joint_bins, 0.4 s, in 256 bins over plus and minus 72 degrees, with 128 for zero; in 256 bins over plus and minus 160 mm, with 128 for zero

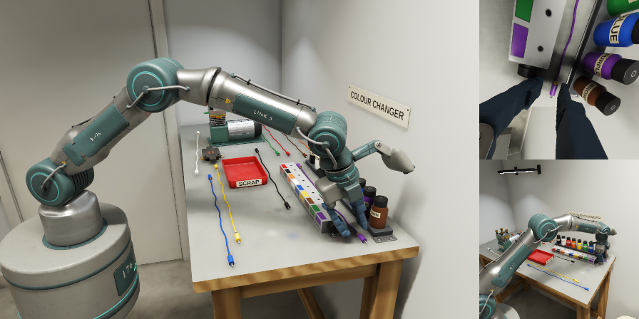R joints 10 46 65 12 49 59, 797 -102 41, 36 9 -93, 90 23 37, 30. Torso joints 36. Base. Camera 577 -801 506, -7 92 -39, 100 6 -4

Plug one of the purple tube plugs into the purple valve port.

127 132 124 128 128 128 58 128 128 128 128
